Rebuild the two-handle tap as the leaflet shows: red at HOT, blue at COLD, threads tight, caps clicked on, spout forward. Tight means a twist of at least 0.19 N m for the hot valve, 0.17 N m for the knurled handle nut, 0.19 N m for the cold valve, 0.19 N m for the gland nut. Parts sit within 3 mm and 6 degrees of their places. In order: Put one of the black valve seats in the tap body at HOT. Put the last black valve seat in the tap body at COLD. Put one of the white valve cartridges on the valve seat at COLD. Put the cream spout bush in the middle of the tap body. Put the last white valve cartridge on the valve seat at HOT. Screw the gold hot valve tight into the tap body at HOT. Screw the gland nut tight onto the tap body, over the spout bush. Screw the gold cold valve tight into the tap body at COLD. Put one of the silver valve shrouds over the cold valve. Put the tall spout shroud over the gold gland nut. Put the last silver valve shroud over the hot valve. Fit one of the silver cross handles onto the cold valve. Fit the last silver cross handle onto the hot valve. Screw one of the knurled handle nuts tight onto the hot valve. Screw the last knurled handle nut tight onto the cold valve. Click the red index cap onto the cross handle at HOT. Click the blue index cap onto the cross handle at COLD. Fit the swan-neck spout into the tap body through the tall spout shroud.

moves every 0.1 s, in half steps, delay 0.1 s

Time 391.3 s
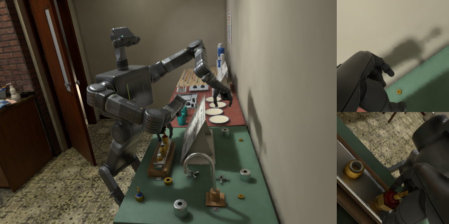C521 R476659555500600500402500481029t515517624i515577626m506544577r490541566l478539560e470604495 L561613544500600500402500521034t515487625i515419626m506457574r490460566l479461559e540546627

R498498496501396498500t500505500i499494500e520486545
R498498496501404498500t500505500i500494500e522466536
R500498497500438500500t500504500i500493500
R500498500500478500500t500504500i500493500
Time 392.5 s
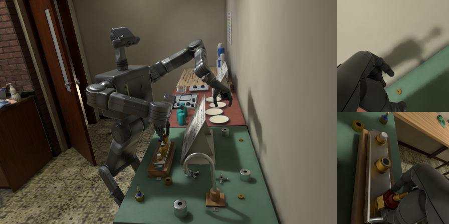C521 R476659555501600500428500431018t515523624i515567626m506545572r491540561l480539555e474602502 L560613544500600500402500521034t515487625i515419626m506457574r490460566l479461559e540546627

R500498500502608501500i504479493m500500497l500500498
R501498498502608501500m500500497r499500497l500500498
R501498498502610501500e462518436
R501498498502610501500m500500497r500501498l500501499
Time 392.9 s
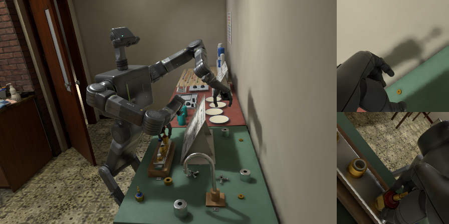C521 R476659555500600499401500490018t515523624i516567626m506545570r490540558l479539553e468608495 L561613544500600500402500521034t515487625i515419626m506457574r490460566l479461559e540546627

R503498497503608500500e448516427
R501498496503608500500
R501498496502608501500i502479493m500500497r499501499l500501499
R501500496502608501500
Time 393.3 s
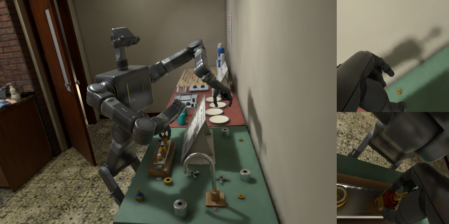C521 R476659556500600499427501568018t515523624i516568626m506546567r490541557l479540552e455612478 L561613544500600500402500521034t515487625i515419626m506457574r490460566l479461559e540546627

R499500494503610500500
R499498494501610498500m500500498r500502499l500501499
R499498494501608498500
R498500496503608500500
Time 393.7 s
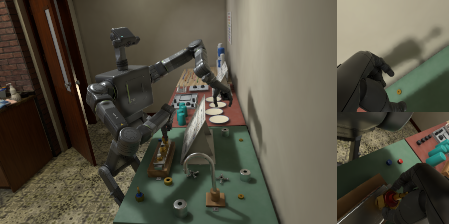C521 R477659555500600498495502600018t515524624i516569626m506546565r490543556l478542551e439616467 L561613544500600500402500521034t515487625i515419626m506457574r490460566l479461559e540546627

R498498496503608500500t503518495m500499498
R497498497503608500500
R497498497503608500500
R497498497501608498500
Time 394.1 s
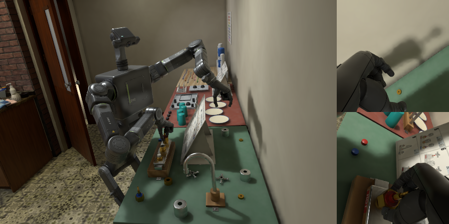C521 R477659555500600499558501582017t516525624i515569626m506545563r490543556l478542550e429622466 L561613544500600500402500521034t515487625i515419626m506457574r490460566l479461559e540546627

R497498497501608498500
R497498497501608498500
R496498499500602500500t501514497i502483496
R497498500500566500500t500505499i501494499
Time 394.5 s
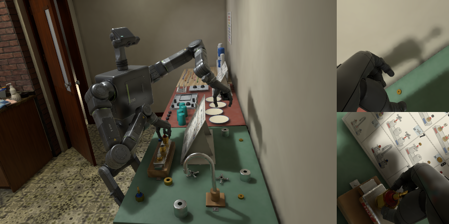C521 R476659555500600500598500520017t516524624i516569626m506545563r490543556l478542550e424639479 L561613544500600500402500521034t515487625i515419626m506457574r490460566l479461559e540546627

R497498500500528500500t500499500i500501500
Ri500501500
R498498499502494501500t501499500i500502500
R498498499500456500500t500498500i500502500
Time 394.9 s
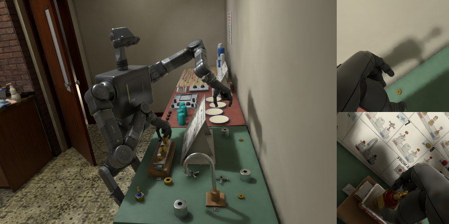C521 R476659555500600500600500502021t516522624i516571626m506545563r490543556l478542550e425644488 L560613544500600500402500521034t515487625i515419626m506457574r490460566l479461559e540546627

R498498499500418500500t500494500i500505500m500499502r500499501l500499501e498440413
R498498499500400500500t499494500i499506500m500500502r500499502l501497503
R498498499503396500500t499496500i499504500m500499508r500498506l500499504
R498498499504396501500i500501499r500499504l501499503
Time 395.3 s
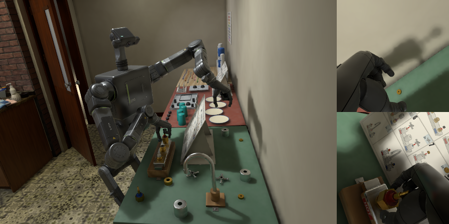C521 R476659555500600498584501554028t516517624i515576626m506545564r490542557l478540552e425634475 L560613544500600500402500521034t515487625i515419626m506457574r490460566l479461559e540546627

R497498500503394503500m500500512r500499507l501499505
R497500503502396501500m500501511r500499505l501499504
R499500504503396500500m500501509r500499503l500500504
R497498503503396500500m500501505r500500502
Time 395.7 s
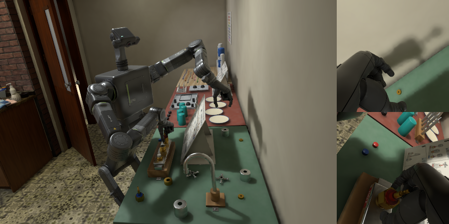C521 R477660555500600499514501599029t515516624i515577625m506544578r490540565l479539558e436615465 L561613544500600500402500521034t515487625i515419626m506457574r490460566l479461559e540546627

R496496502502396501500m500501504r500500501e569478535
R497496500500394500500m500501501
R496498502500394500500
R496498502500396500500m500501499
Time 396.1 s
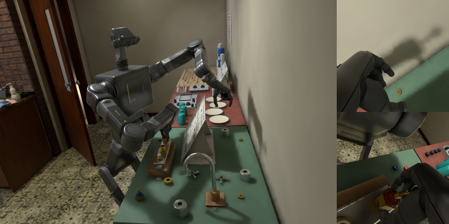C521 R477659555500600500442500581029t515516624i515577625m506545580r490540566l478539559e451611474 L561613544500600500402500521034t515487625i515419626m506457574r490460566l479461559e540546627

R494498501500396500500m500501499
R496498499500396500500m500500498
R497498497500396500500e559474571
R497498497501396498500m500499498
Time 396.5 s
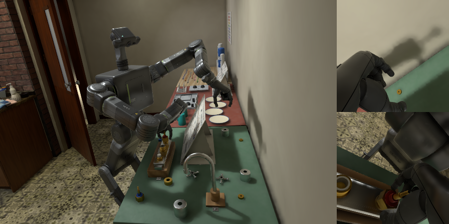C521 R476659555500600500402500518029t515516624i515577625m506545578r490540566l478539559e465607488 L561613544500600500402500521034t515487625i515419626m506457574r490460566l479461559e540546627

R497498497500396497500m500499498
R497500497498396499500m500499497
R498500496500396500500t500503500i500498500m500499497e524494556
R498498496500396500500t500505500i500496500
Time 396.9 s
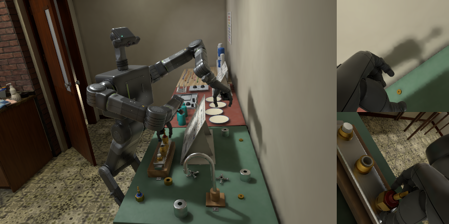C521 R476659555500600500416500446028t515517624i515576625m506544575r490540566l478539559e472603500 L561613544500600500402500521034t515487625i515419626m506457574r490460566l479461559e540546626

R498498496500402500500t500505500e522468536
R498498499500438500500t500505500i500496500
Rt500504500i500496500
Rt500499500
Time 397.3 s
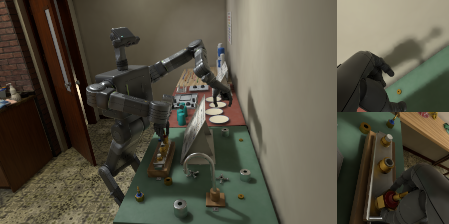C521 R476659555500600499450500414021t515522625i516571625m506543574r490540566l478539559e475599505 L560613544500600500402500521034t515487625i515419626m506457574r490460566l479461559e540546626

R498498499i499496500
hold
Ri500496500
R500498500500508500500t500508499i501494499m500500499r500500499
R500498500501542498500t501516497i502487497m500500497r500500497l501500497
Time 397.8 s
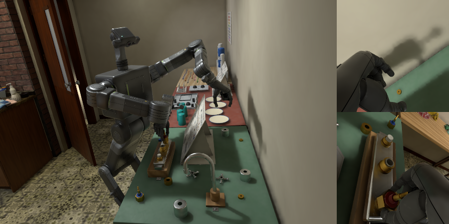C521 R476659555500600499449499414021t515520625i515569625m506543574r490540566l478539559e475599505 L561613544500600500402500521034t515487625i515419626m506457574r490460566l479461559e540546627

R500498500503582500500t502522494i503481494
R500500500503604500500t502520495m500500497r500500497
R500498500502608501500t502520495i502480494m500500497r500500497l501500498
R501498498502608501500t503520495m500500497l501500498
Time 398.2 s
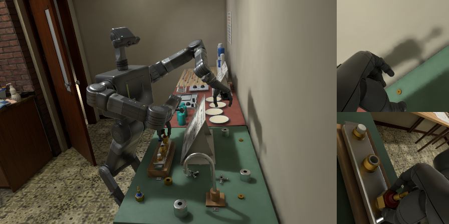C521 R476659555500600500407500463017t514524624i516568625m506544572r490540562l479539556e471606498 L561613544500600500402500521034t515487625i515419626m506457574r490460566l479461559e540546627

R501498498500608500500m500500497r500500497l500500498e461524437
R501498498500610500500m500500497l500500498
R500498497503606500500m500500497r500501497l500500498e445520427
R500498497503608500500
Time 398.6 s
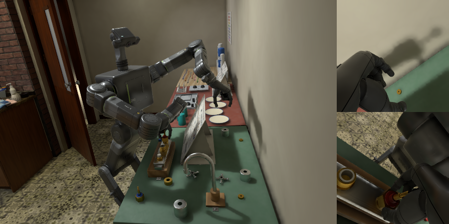C521 R476659555500600499407501537018t515524624i515568625m506545570r490540559l479539553e461610485 L561613544500600500402500521034t515487625i515419626m506457574r490460566l479461559e540546627

R500498497503608500500m500500497r500501498l500501498
R501498496503610500500
R499498494501610498500
R498498496501610498500m500500497r499501499l500501499
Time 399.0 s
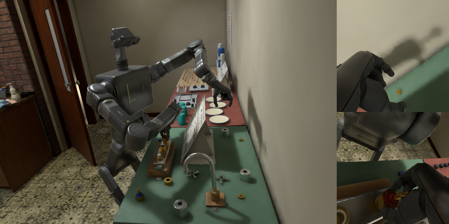C521 R477659555500600499458501591018t516524624i515569625m506546568r490541557l479540552e446615472 L561613544500600500402500521034t515487625i515419626m506457574r490460566l479461559e540546627

R498500496503608500500
R497500495503606500500
R495498496501606498500t501519495i503480494m500500498r500502499l500501500
R497498497501608498500
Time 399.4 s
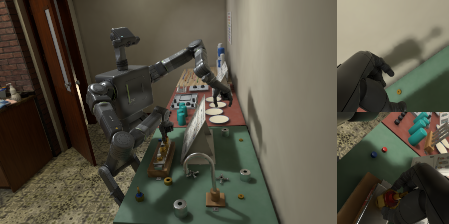C521 R477660555500600499532501595018t516525624i515569625m506546565r490542556l478541551e432620466 L561613544500600500402500521034t515487625i515419626m506457574r490460566l479461559e540546627

R497498497501608498500
R497498497501608498500
R497498497501608498500
R497498497501608498500
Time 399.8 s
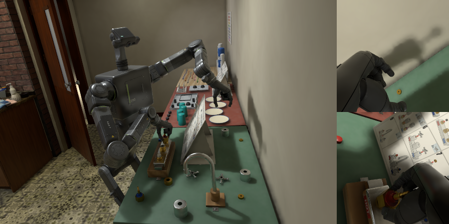C521 R476660555500600499584500554018t515525624i516569625m506546564r490543556l478542551e425630471 L561613544500600500402500521034t515487625i515419626m506457574r490460566l479461559e540546627

R498498499500600500500t501514497i501484496m500500499
R497498500500566500500t500505499i500495499
Rt499500500i500501500m500500501
R497498497t500499500i501502500m500500501
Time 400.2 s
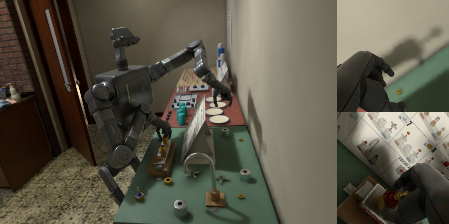C521 R476660555500600500600500500020t515523625i515570626m506546563r490543556l478542551e424645488 L561613544500600500402500521034t515487625i515419626m506457574r490460566l479461559e540546627

R497498497500492500500t500499500
R498498499500458500500t500498500i500502500
R500498500500420500500t500495500i500505500m500499501r500499501l500499501e498442416
R498498499500400500500t500494500i499505500m500500502r500499502l500500503
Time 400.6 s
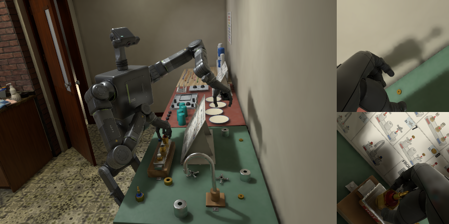C521 R476660555500600499596500529024t515521625i516574626m506545564r490543556l478542551e424639480 L560613544500600500402500521034t515487625i515419626m506457574r490460566l479461559e540546627

R498498499502396501500t500496500m500499505r500499505l500499504
R498498499503394503500m500498510r500497505l501498506
R499498502504394501500m500499510r500498506
R497500503503396500500m500500510r500499505l500500502
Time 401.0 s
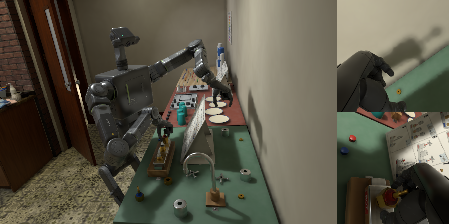C521 R476660554500600499549501587028t515517625i515577626m506543573r490540562l478540557e429622466 L561613544500600500402500521034t515487625i515419626m506457574r490460566l479461559e540546627

R497498503503396500500m500501507l500500502
R497498503502396501500r500500502e567464519
R496498502502396501500
R496498502502394501500m500500502
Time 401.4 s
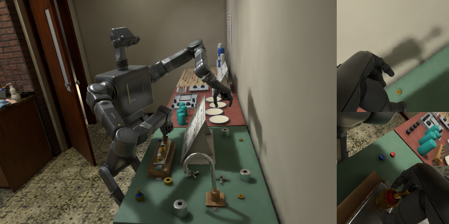C521 R477660555500600500476500597028t515517625i515577626m506544579r490540566l478540559e443613468 L561613544500600500402500521034t515487625i515419626m506457574r490460566l479461559e540546627

R497498500500396500500
R496498502500396500500m500500501
R494498501500396500500m500500499
R496498499501396498500
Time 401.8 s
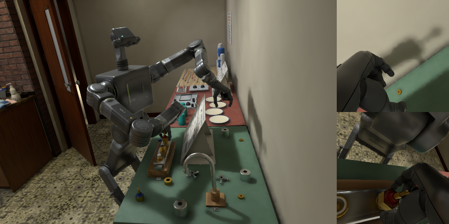C521 R477660555500600500416500554028t515517625i515577626m506543580r490540566l478540559e459610481 L561613544500600500402500521034t515487625i515419626m506457574r490460566l479461559e540546627

R497498497501396498500m500500498e560474572
R497498497498394499500m500500497
R497498497498396499500m500500497
R497498497500396500500m500500497
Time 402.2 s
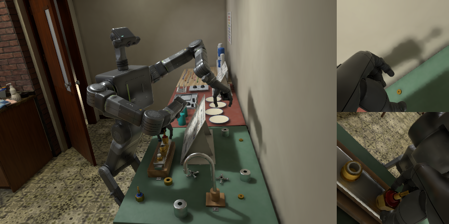C521 R476660555500600500402500481028t515517625i515577626m506543577r490540566l478540559e469605495 L561613544500600500402500521034t515487625i515419626m506457574r490460566l479461559e540546627

R497498497500394500500t500503500i500497500m500501496e524494553
R497496497500396500500t500505500i500495500m500501498
R497498497500406500500t500505500i500494500e522466536
R498498496500438500500t500505500i500494500
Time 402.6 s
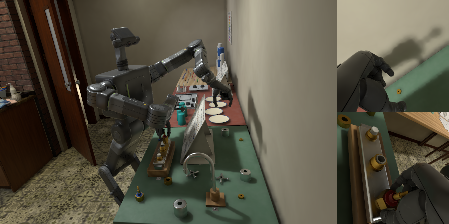C521 R476660555500600500441500419022t515521625i515573626m506544574r490540566l478540559e475601504 L560613544500600500402500521034t515487625i515419626m506457574r490460566l479461559e540546626

Rt500505500i500494500
Rt500499500i500494500
Rt500502499i500498499
Rt500510498i501492498m500500499r500500499
R500498500t501518496i502485496m500500497r500500497l501500498
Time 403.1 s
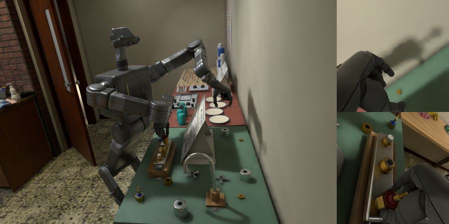C521 R476660555500600499450499413020t515521624i515568625m506544574r490540566l478540559e475599505 L560613544500600500402500521034t515487625i515419626m506457574r490460566l479461559e540546626

R500498500501508498500t502525493i503478493
R500498500501544498500t503529491i504474491m500500497r500500497l501501497
R500498500503584500500t503529491i504474490m500500497r500500497e479538472
R500498500502604501500t503529491i503473490m500500497l501500498
